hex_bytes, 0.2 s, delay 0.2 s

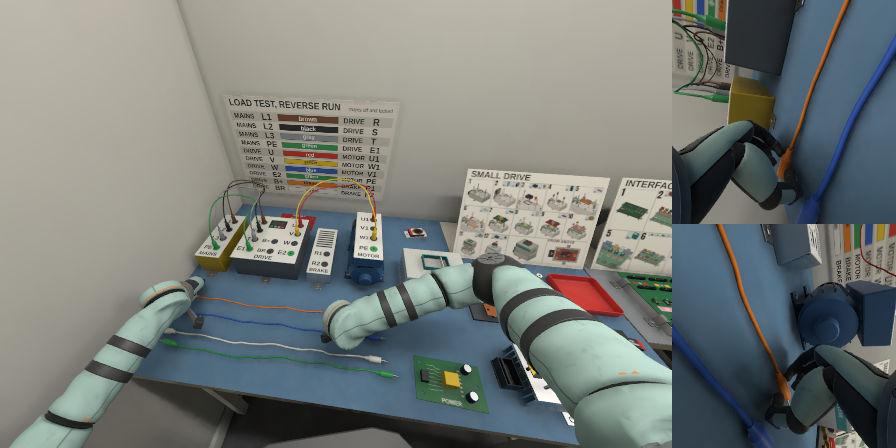R 117 602 289, 50 86 -8, 16 0 99, 9, tips 14 24 90, 15 55 91, 5 36 62. L -418 602 355, -50 86 8, -15 0 -99, 10, tips 14 -24 90, 15 -56 91, 5 -36 62. Base. Head -7 36. Camera 603, 1 66 75, 100 -1 0

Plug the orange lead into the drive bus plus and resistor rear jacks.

800800800800800800FB28008008008037DC7FF800800800800800800800800800F9080080080080B82C7FE800800800800800800800800
